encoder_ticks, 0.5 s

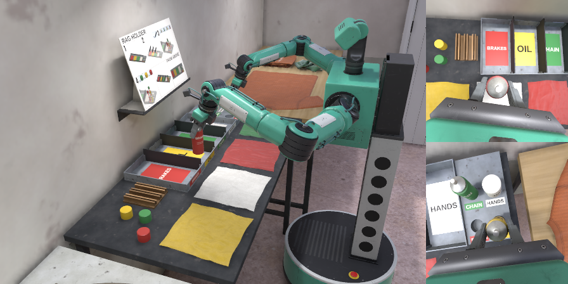R joints 104 45 -105 98 -98 71 -125, 680 -244 124, 34 0 -94, 1 -100 1, 44. L joints 129 76 -113 103 95 -79 18, 585 472 252, 41 -8 -91, -17 -99 1, 44. Torso joints 553. Base. Camera 18 1692 922, 33 -82 -47, -93 -36 -3
3233,2560,849,3165,938,2859,622,44,3513,2909,764,3223,3133,1153,2248,44,553,0,0,2048

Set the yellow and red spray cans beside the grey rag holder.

3222,2562,848,3163,933,2849,621,40,3513,2909,764,3223,3133,1153,2248,40,553,0,0,2048
